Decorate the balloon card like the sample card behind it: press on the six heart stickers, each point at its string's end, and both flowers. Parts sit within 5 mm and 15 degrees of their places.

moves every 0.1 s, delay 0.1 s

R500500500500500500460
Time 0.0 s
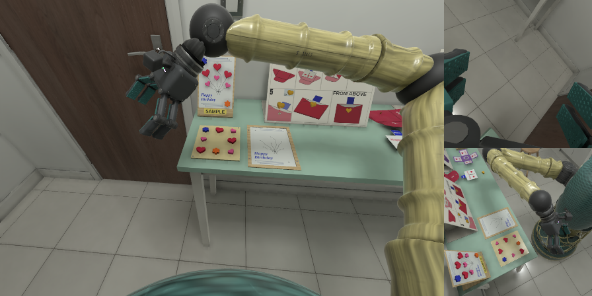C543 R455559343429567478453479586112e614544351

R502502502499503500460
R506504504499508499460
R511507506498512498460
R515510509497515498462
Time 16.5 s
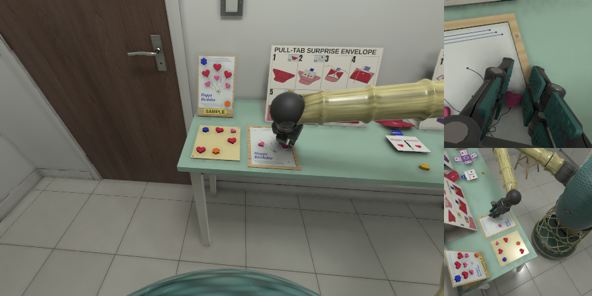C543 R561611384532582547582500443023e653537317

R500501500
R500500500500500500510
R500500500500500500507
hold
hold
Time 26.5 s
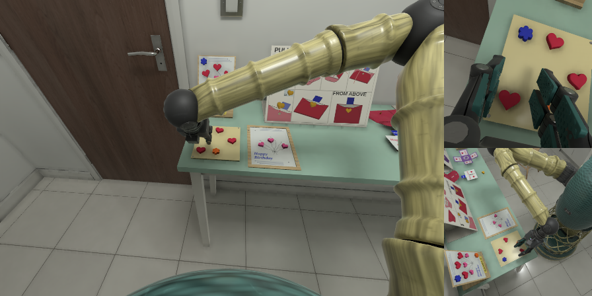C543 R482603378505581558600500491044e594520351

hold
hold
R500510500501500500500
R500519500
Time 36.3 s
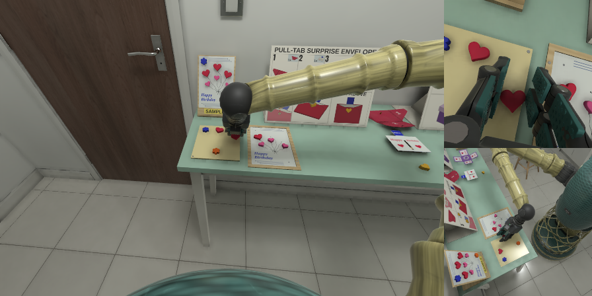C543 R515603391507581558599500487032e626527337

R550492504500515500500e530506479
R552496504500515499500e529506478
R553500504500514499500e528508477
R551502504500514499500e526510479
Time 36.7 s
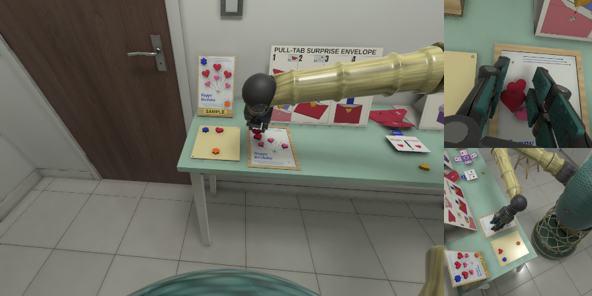C543 R536600393519581556594501467032e639529328

R545505504500515499500
R535507503500514499500
R523507502500511499500
R515507501500508500500
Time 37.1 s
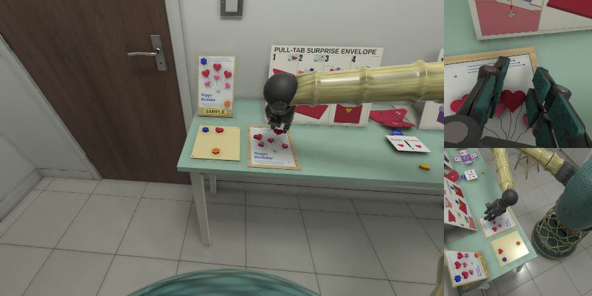C543 R556602394530581550585500448032e648533320

R507505500500504500500
R501501500
hold
hold
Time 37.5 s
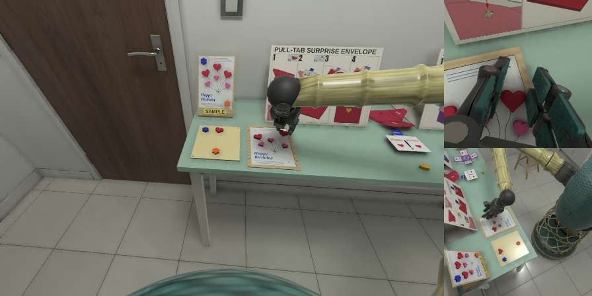C543 R561604394534581548581500442032e649534319

R500510500
R500519499500501500500
R500516500
R500508500
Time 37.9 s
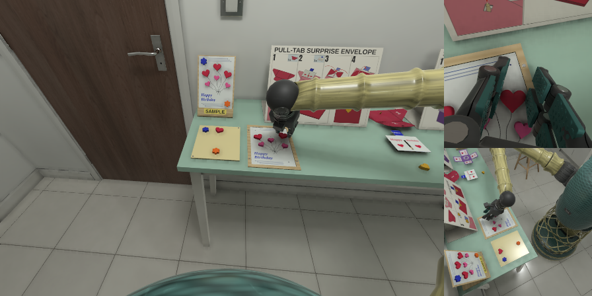C543 R561608394534581547581500441032e649535321

R500504500
R500504500
hold
hold
R499501500500500500510
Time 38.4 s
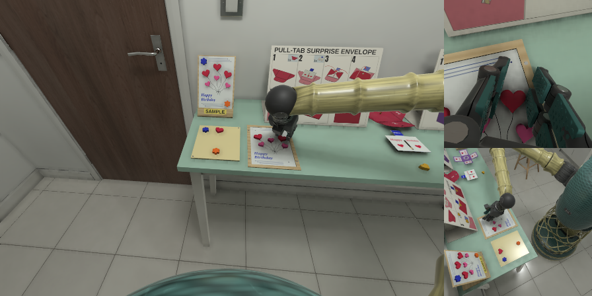C543 R561611395534581548581500441032e649536321

R499500500500500500495
hold
R500498499500500500486
hold
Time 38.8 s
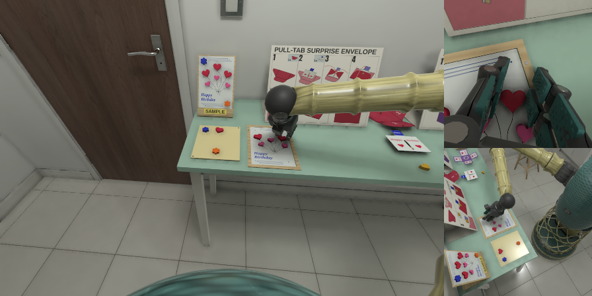C543 R561610395535581548581500441033e649536321

R500500500
R500502500500500500495
R500503500
hold
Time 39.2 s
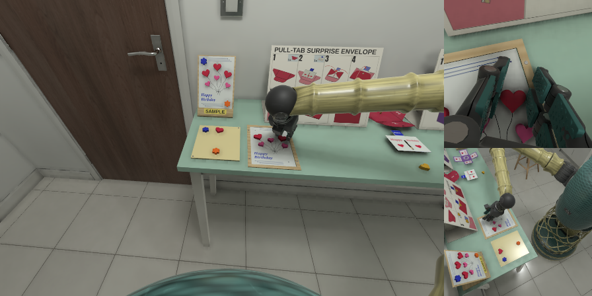C543 R561611395534581548581500441032e649536321

hold
R500501500
R499500500499500500510
R499500500499500500507
R499500500500500500500
hold
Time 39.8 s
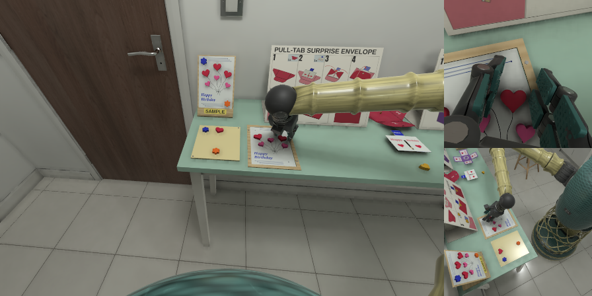C543 R561611395534581547581500441043e649536321

R500499500
R500493500
R498487500500500500504
R488485502500498500500
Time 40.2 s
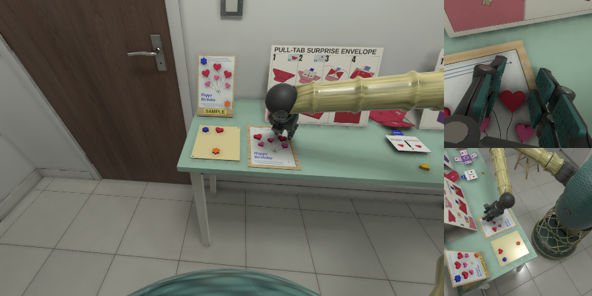C543 R561609395534581547581500441040e649536321

R477485504500497500500
R465487506500496499500e476489520
R455488508501494499500e468489526
R450492510501494500500
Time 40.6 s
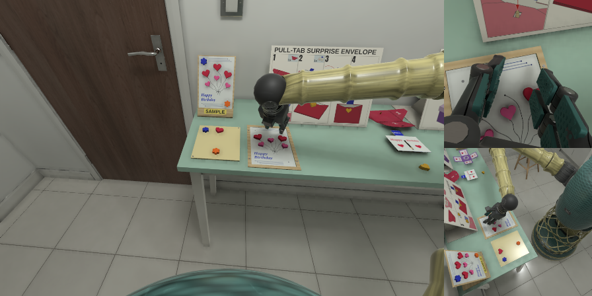C543 R551603396533581549583500445044e642531326

R448494510500494500500
R448496510500494500500
R447497510501494500500
R447499510501494500500e459497524
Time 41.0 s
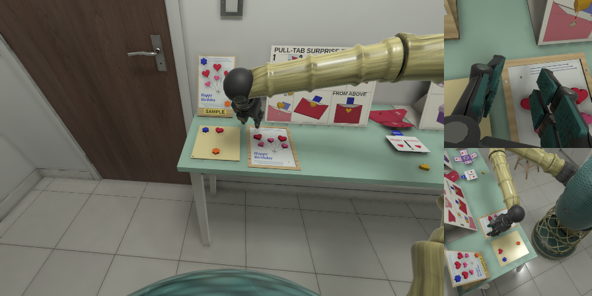C543 R526601401528581552588499453044e625526338

R449501510500494501500
R456503508500493501500
R465504506501493500500
R476504504501495500500
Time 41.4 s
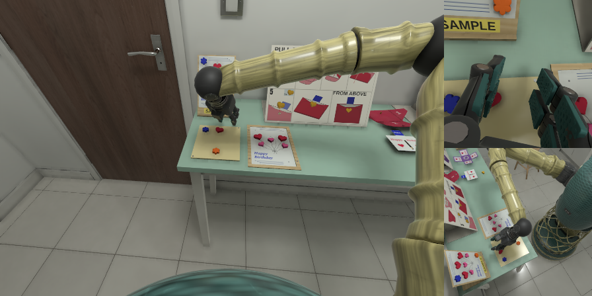C543 R505601405523581555592499462044e607524347

R484504503500497501500
R493503502
R498501500500499500500
hold
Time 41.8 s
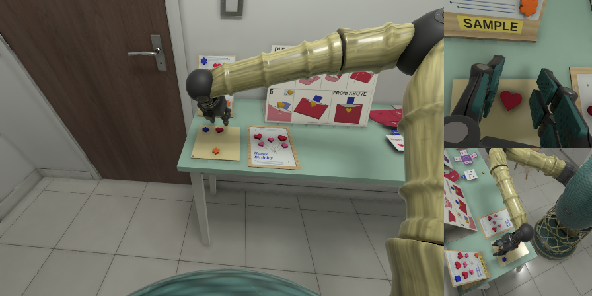C543 R499603406521581555594500465044e601525350

hold
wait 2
R501500500
hold
hold
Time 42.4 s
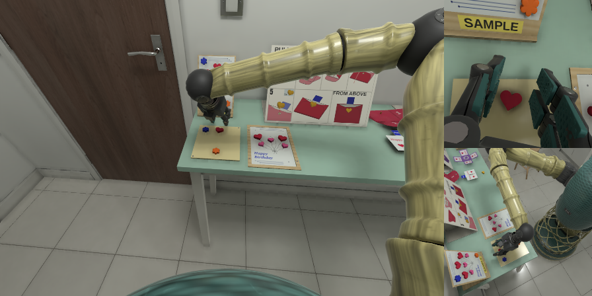C543 R499603406520581556594500466044e601525350

hold
R500511499
R500520499
R499517500
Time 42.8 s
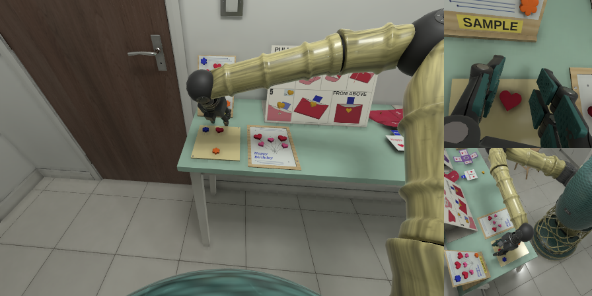C543 R499604406520581556594500466044e601526351

R499507500
hold
R500500500
R500500500500500500485
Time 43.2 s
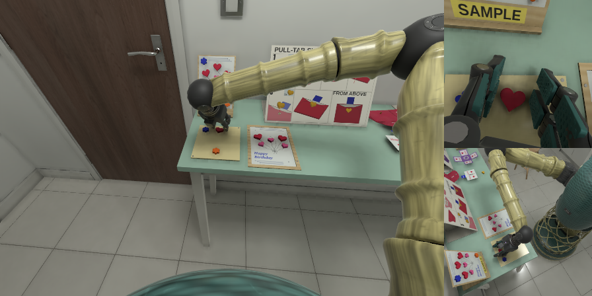C543 R499609406521580556594500466044e600528352

R500500500
hold
hold
R500499500
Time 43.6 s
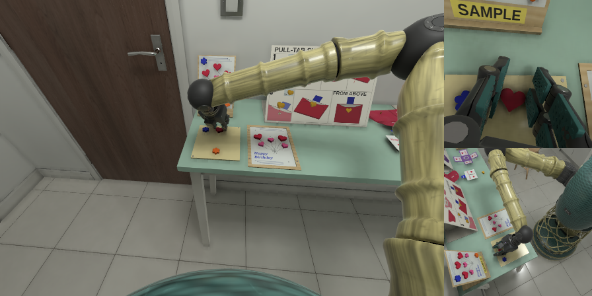C543 R499609406520580556594500466033e601528352

R500495500
R501489500
R510485499500498500500e515497493
R522485498500496500500
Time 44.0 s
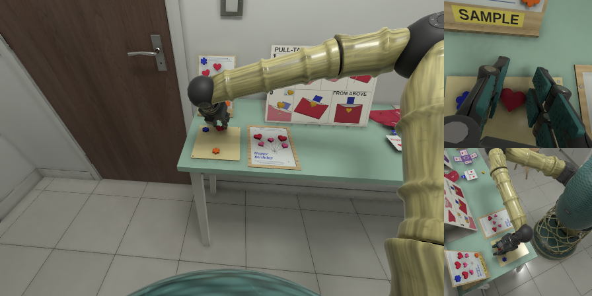C543 R499607406521580556594500466033e601527351

R536487498500495500500
R545489497500494500500
R550493496500494500500
R552496496500494500500
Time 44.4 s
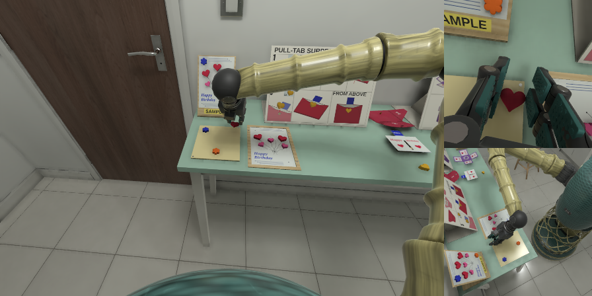C543 R514601405516580557596500473033e618526342

R553499496500494500500e555516464
R552502496500494500500e553520463
R544505497500494500500
R534506498500494499500
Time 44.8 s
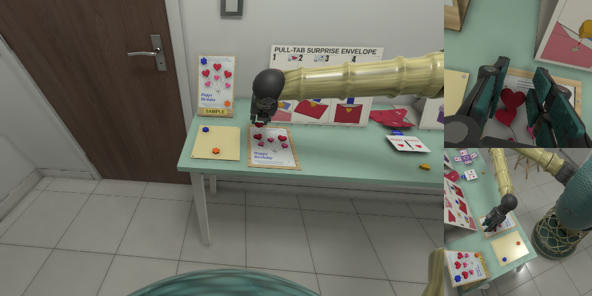C543 R540601404509580559599501484033e642533327

R523507498500495499500
R514507499500496500500
R507505500
hold
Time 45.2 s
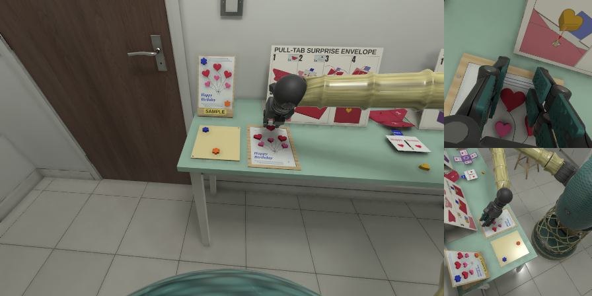C543 R549604403505580560600500491033e653538317

R499499499
hold
hold
hold
R499500500
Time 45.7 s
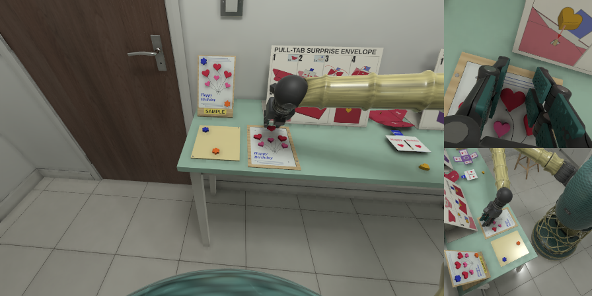C543 R549604403505580560600500491033e653538317

hold
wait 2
R499510500
R499519500500499500500
R499516500
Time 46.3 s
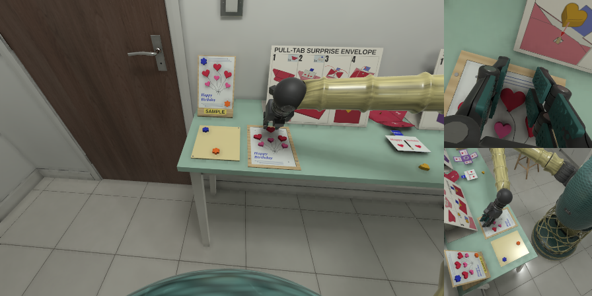C543 R549607403505580559600500491033e653539317

R500507500
R499504500
R499504500
hold
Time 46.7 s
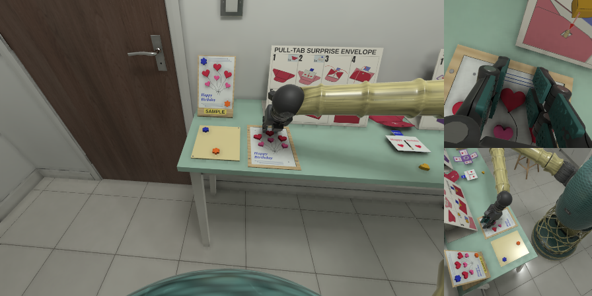C543 R549610403505580560600500492033e653541318

hold
R500502500499500500510
R500500500499500500495
R499499500
R499498499500500500492
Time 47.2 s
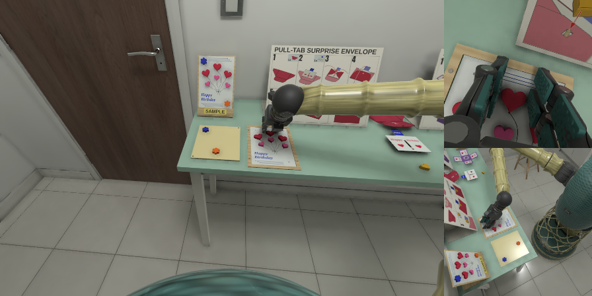C543 R549611403505581559600500492037e653541318

hold
hold
R500501501500500500495
R500503501
hold
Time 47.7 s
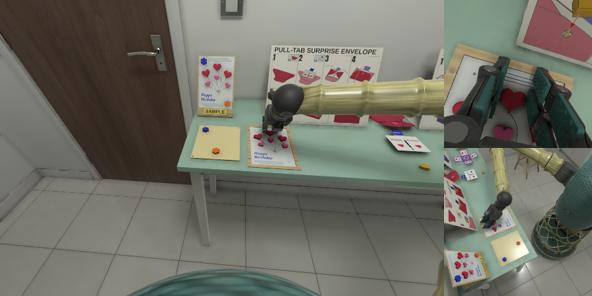C543 R549610403505581559600500492033e653540318

hold
R499501500
R499500499500500500511
hold
hold
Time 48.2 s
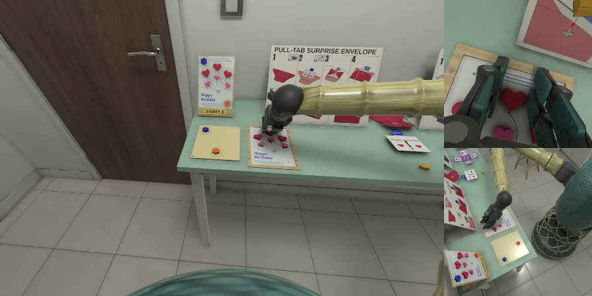C543 R549611403505581559600500492042e653540318

hold
R500498500
R500493500
R498487500500500500491
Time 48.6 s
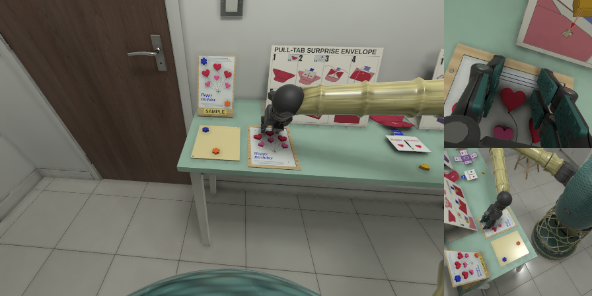C543 R549610403505581559600500492044e653540318

R488485501500499500500
R475485501501498500500e485491513
R462487502501497500500e475489522
R453488503500497500500e467485528
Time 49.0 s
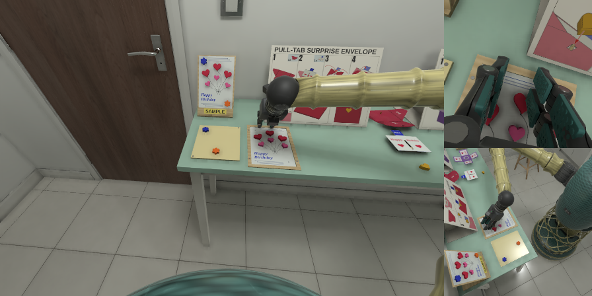C543 R541604403504580560600500494035e650537321

R447491503500497500500e461484531
R445493502500496500500e458486530
R445496502500496500500e457488529
R445497503501496500500e456490528
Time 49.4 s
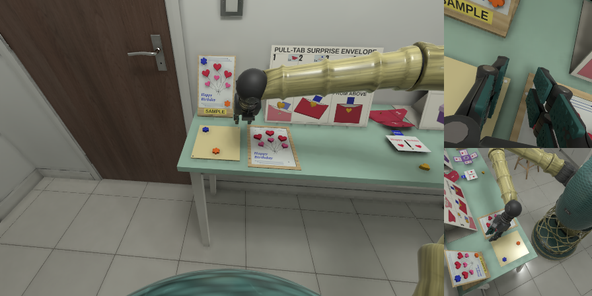C543 R518600405501580560600500499035e633530334

R444499503501496500500e455493527
R446501502500496500500
R454503502500496501500
R463504502501497501500
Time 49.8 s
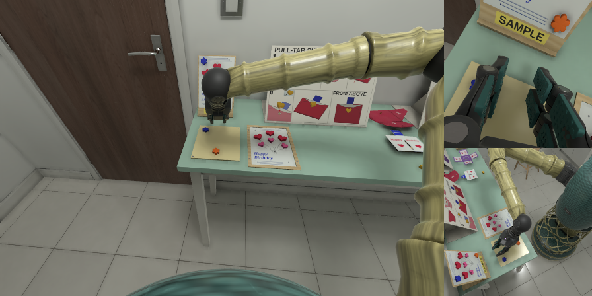C543 R494600406498580560600499505035e613527346

R474505501501497500500
R484504501
R493502500
R498500499500499501500
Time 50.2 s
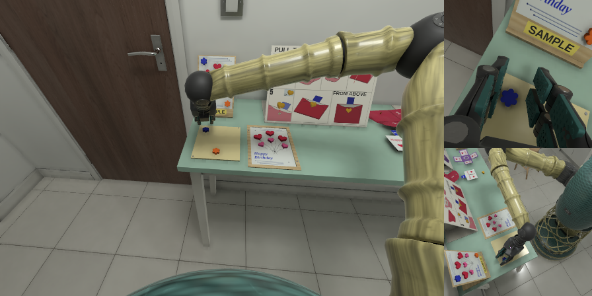C543 R484603406496580560600499508035e602527351

hold
R500500500
R500502500
R500511500
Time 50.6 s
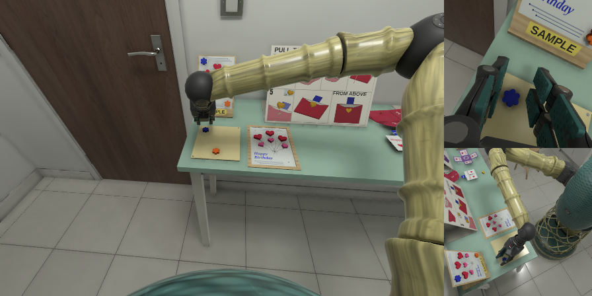C543 R484603406495580560600500509035e602527351

R500519499
R500516499
R500507499
R500501500
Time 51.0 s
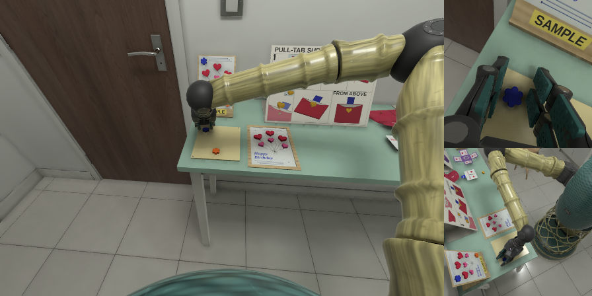C543 R484609406495580560600500509035e601530352

hold
R500500500500500500485
hold
hold
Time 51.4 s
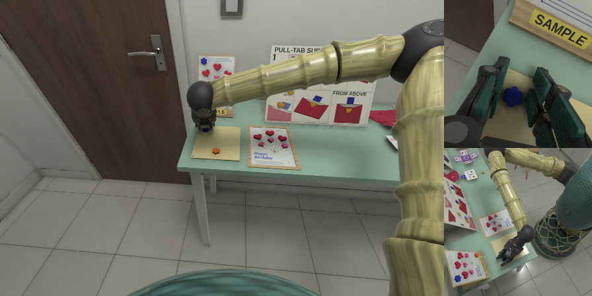C543 R484609406495580560600500509026e601530352

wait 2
R499495500500500500495
R501489500500499500500
R508486500500495500500
R517486500500490500500
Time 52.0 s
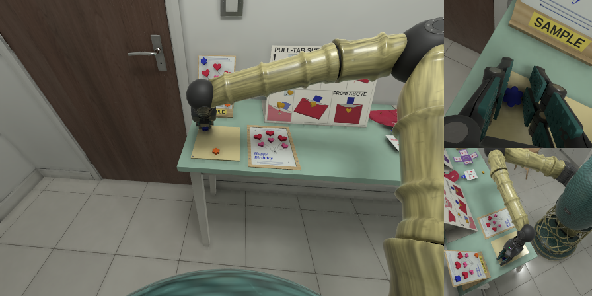C543 R484608406494580560600500509024e602529352

R529488501500487500500e544506481
R536490501500485500500e552510476
R540493501500484500500e554512472
R542494502500483500500e553514469
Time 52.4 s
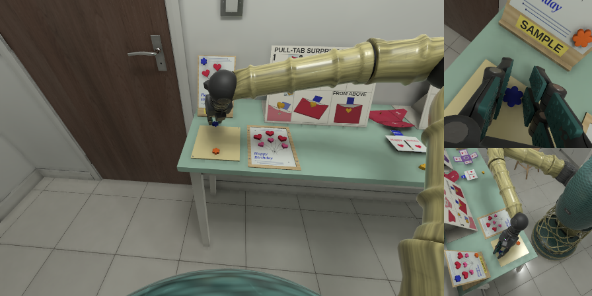C543 R495602406483580558596500528024e619530344

R542497501499483500500e551516467
R543499501499484500500e546518467
R542501502500484500500
R541503502500483500500
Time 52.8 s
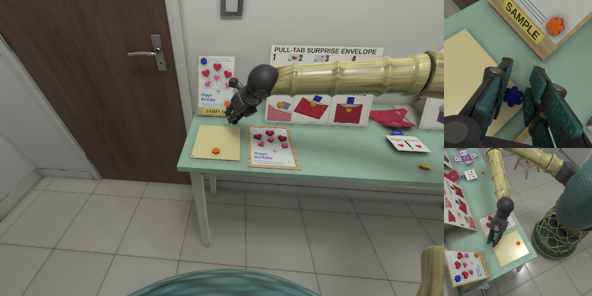C543 R514600407469580552586500551024e641537329

R535506501500483500500
R528507500500484500500
R519507500500487500500
R511505500500491500500
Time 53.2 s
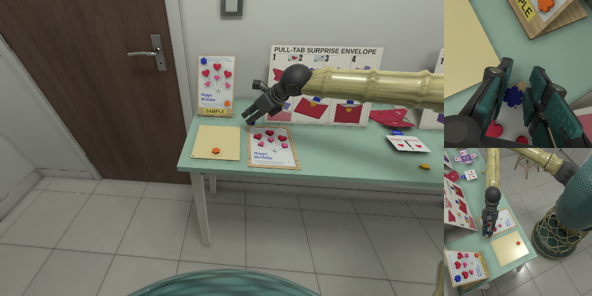C543 R529602408458579544573500569024e655545317

R504503500
hold
hold
R500510499500499499500
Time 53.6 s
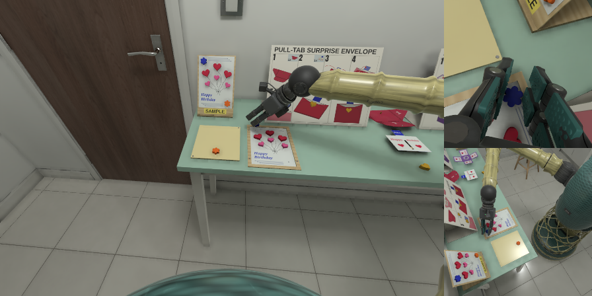C543 R533603408453579539565500576024e658548315

R500520499
R499517499
R499508499
R499504500
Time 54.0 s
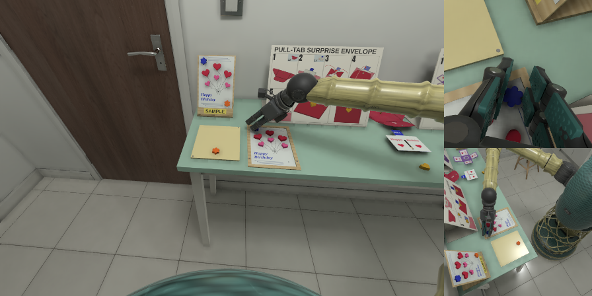C543 R533609407454580539564500577024e658550315

R499504500
hold
hold
R500502500500500500510
R500500500500500500495
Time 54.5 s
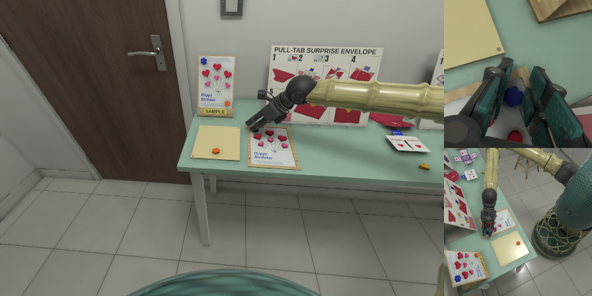C543 R533610407454580539564500577024e658550316

hold
hold
hold
hold
